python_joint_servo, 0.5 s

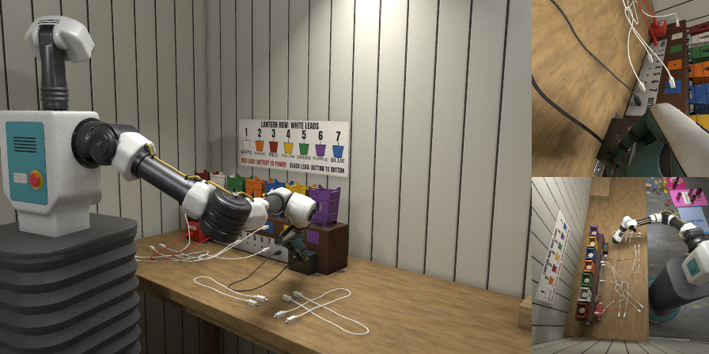R joints -3 64 97 84 -49 -81, 465 -487 81, 48 -27 -84, 39 92 -7, 0, tips 15 35 124, 16 56 126, 7 45 63, -10 43 56, -22 42 51. Torso joints 415. Base. Camera -829 -1026 530, 88 45 -14, 46 -89 0
arm.servo_j([-0.057, 1.116, 1.691, 1.472, -0.852, -1.416])
arm.gripper.move(0.000)
arm.move_thumb(0.015, 0.035, 0.124)
arm.move_index(0.016, 0.056, 0.126)
arm.move_middle(0.007, 0.045, 0.063)
arm.move_ring(-0.010, 0.043, 0.056)
arm.move_little(-0.022, 0.042, 0.051)
torso.move(0.415)
base.move(0.000, 0.000, 0.000)

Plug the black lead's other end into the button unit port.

arm.servo_j([-0.021, 0.918, 1.651, 1.484, -0.843, -1.699])
arm.move_thumb(0.017, 0.047, 0.120)
arm.move_index(0.018, 0.044, 0.121)
arm.move_middle(0.007, 0.046, 0.062)
arm.move_little(-0.021, 0.041, 0.052)
